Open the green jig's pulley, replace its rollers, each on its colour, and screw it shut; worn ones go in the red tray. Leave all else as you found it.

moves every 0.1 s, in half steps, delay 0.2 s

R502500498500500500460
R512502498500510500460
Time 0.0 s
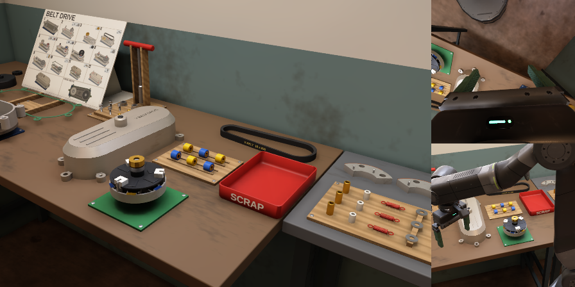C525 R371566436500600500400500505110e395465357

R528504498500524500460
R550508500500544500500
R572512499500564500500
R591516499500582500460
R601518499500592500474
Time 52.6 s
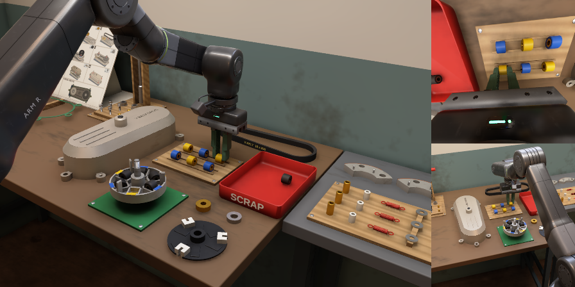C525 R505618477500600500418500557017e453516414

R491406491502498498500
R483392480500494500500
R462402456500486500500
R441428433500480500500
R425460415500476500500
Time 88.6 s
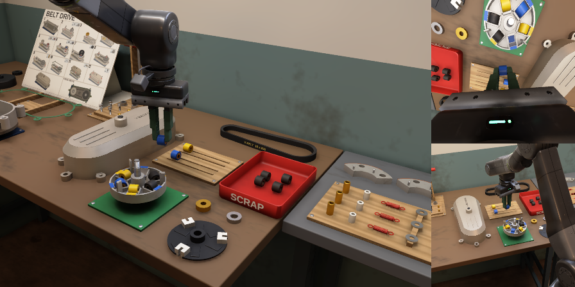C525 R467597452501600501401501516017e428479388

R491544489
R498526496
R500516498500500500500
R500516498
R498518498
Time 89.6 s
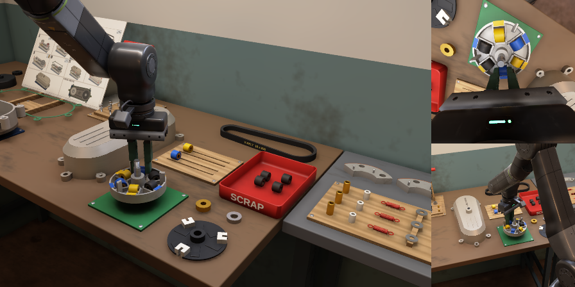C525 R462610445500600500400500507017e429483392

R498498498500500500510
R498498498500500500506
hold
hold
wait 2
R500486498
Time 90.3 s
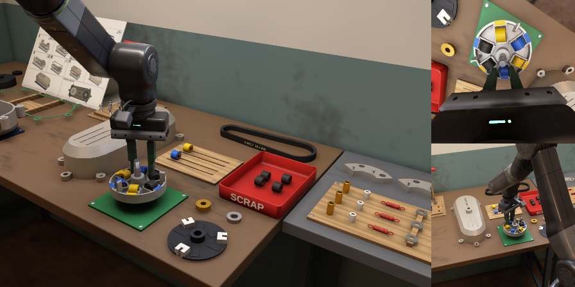C525 R462610445500600500400500507023e429483392

R500462498
R503448496500512500500
R509448493500534500500
R513462490500556500500
R515478488500572500500
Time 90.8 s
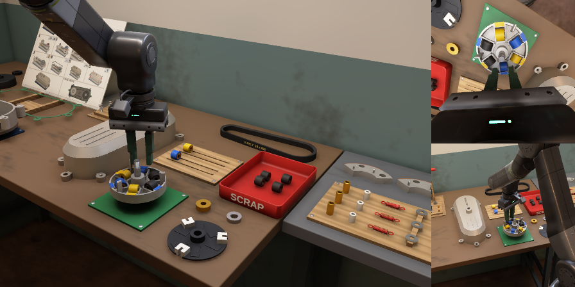C525 R462602444500600500401500514023e427479387

R518490486500582500500
R520496485500584500500
R517506488500578500500
R513516488500566500500
R509526491500544500500
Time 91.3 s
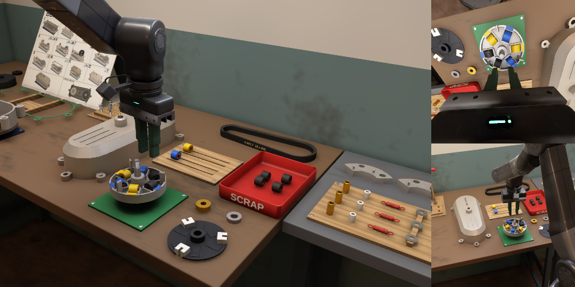C525 R467598442500600500434500575023e429478385

R503528496500520500500
R499528496
R499528496
R499524496
R499522496
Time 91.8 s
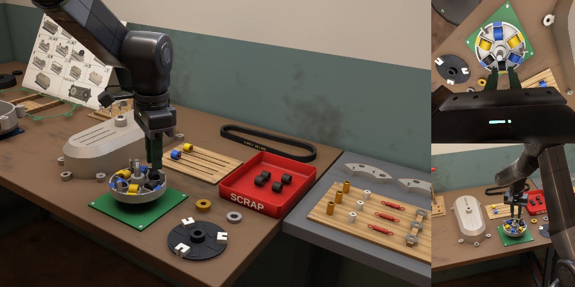C525 R469607440500600500457500590023e432481389

R499516496502500500477
hold
hold
R498498498
hold
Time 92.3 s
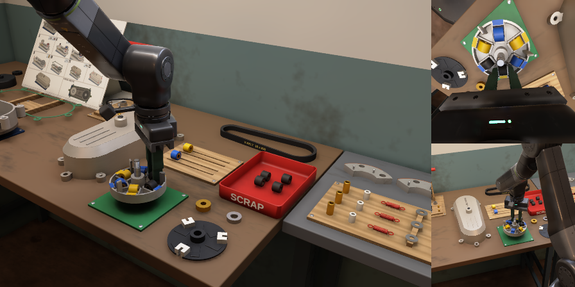C525 R469610440500600501457499590017e433482390

hold
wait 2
R498486498
R498472498
R498460498
R506456499500498500500
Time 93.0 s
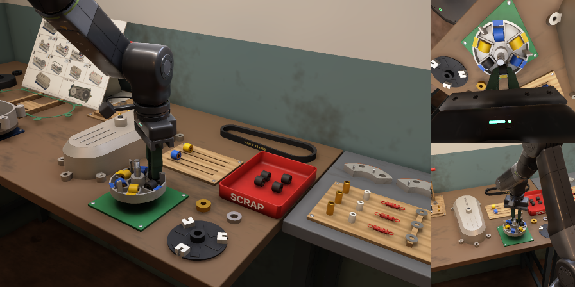C525 R469607440500600501457499590017e432481389

R536452497500490500500
R570454495500482500500
R600472491500476500500
R618490491500470498500
R624498492500468498500
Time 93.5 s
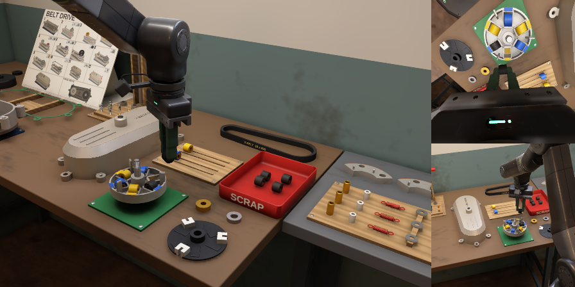C525 R486597439500600501444499583017e437479384

R624498492500470498500
R624502490500470498500
R620512491500470500500
R604540493500474500500
R582570494500478498500
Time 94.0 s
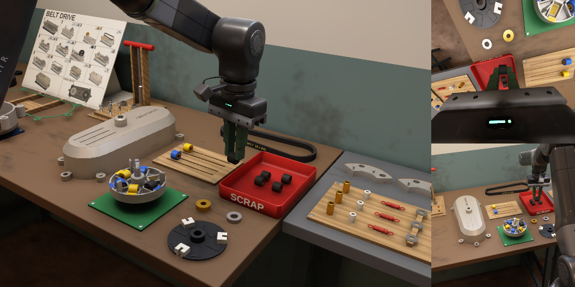C525 R520599437499600500423499563017e456490388

R546582496
R516576498502496498500
R500554498
R498532498500500500513
R498514498500500500500
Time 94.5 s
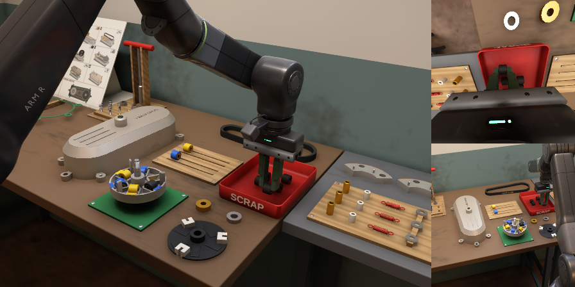C525 R529617437500600500418500557017e468503394

hold
hold
hold
hold
R498476498500500500506
R494450503
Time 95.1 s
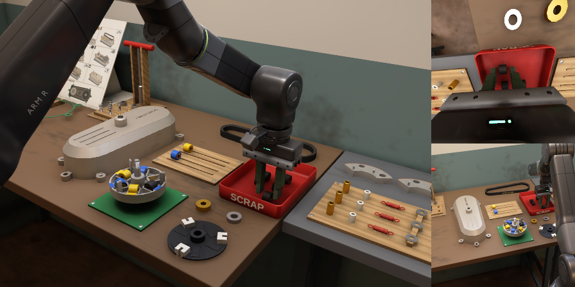C525 R529619437500600500418500557030e468504394

R480430519
R461430541
R444454566
R430484581
R424498588
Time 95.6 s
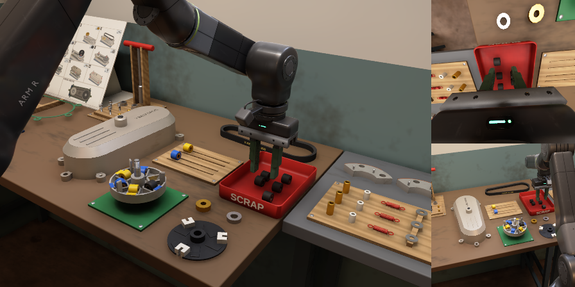C525 R524605443500600500418500557036e460498394

R424498588
R424498586
R424498586
R424498586502498500500
R424500586
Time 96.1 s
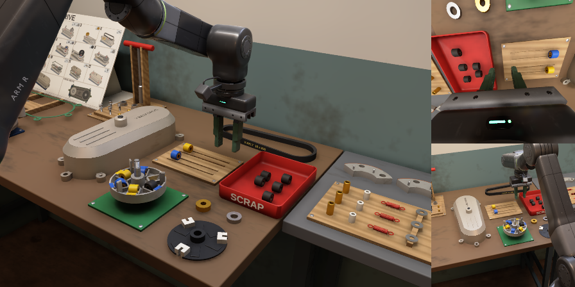C525 R502604470500600500418500557036e449503406

R428504584
R433512575
R456528548
R480536521
R497526504
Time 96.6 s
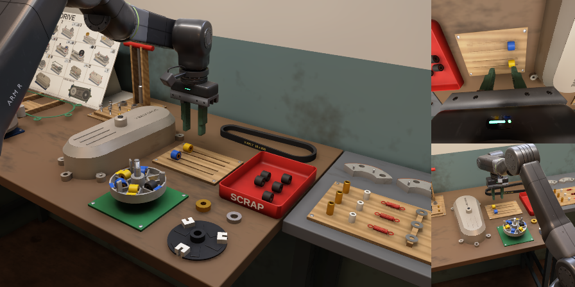C525 R484608491500600500417500556036e441512417

hold
hold
hold
R498512498
R498526498
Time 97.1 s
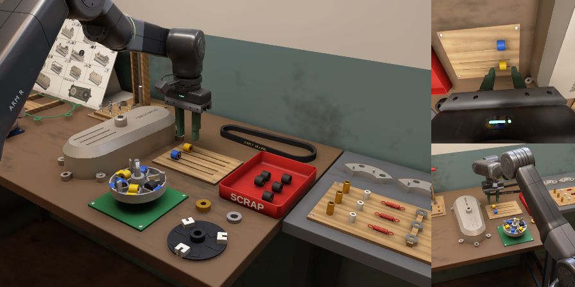C525 R484611491500600500417500556036e441514418

R498532498
R500528498
R499518496
hold
hold
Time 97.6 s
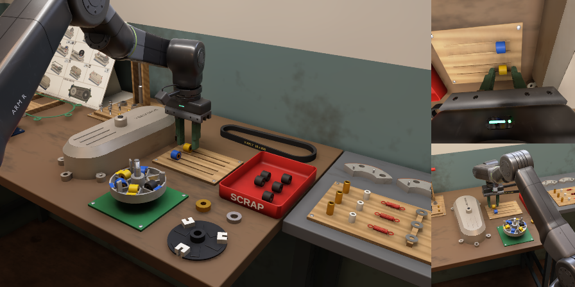C525 R484619491500600500417500556036e441518420

R498496498500500500464
hold
hold
hold
hold
hold
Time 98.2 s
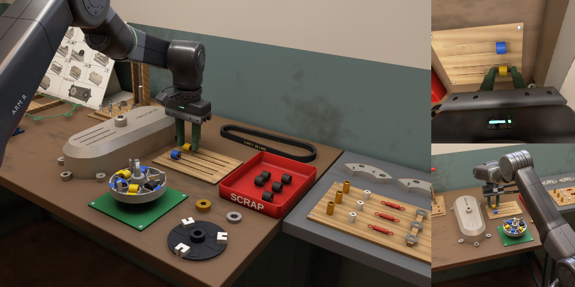C525 R484618491500600500417500556021e441517420

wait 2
R498476498
R498448496
R494420483500504500500
R487410463500510500500
R480422436500520500500
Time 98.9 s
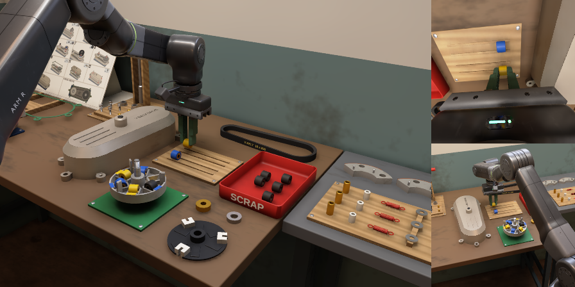C525 R484611491500600500417500556017e440512417

R475446410498526500500
R471472395498530500500
R468490389500532500500
R468498389500532500500
R468500389498532500500
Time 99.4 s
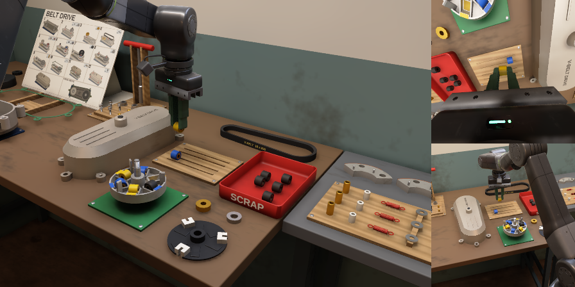C525 R478597469500600500432500573017e435489399

R468504391498532500500
R469512399500528500500
R480530434500518500500
R490544471498508500500
R497540492
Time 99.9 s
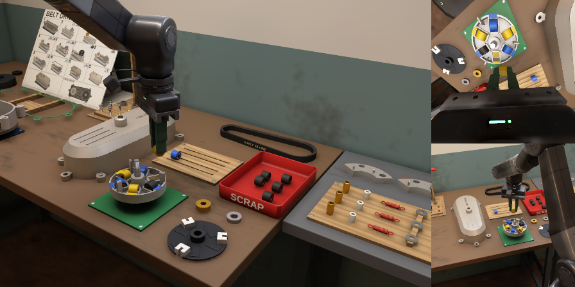C525 R470599441500600501455499589017e431478385

R500524498
R500516498
R500516498
R498516498
R498516498
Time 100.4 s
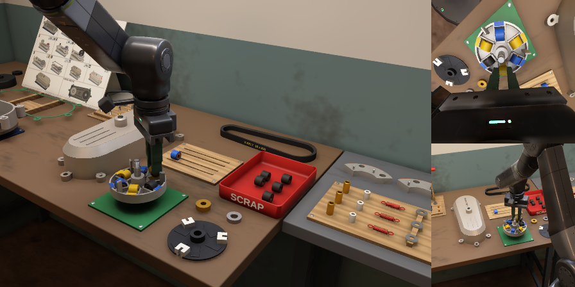C525 R469607440500600500456500590017e432481389

hold
hold
R500498498
hold
R500500498502500500510
R500500498502500500506
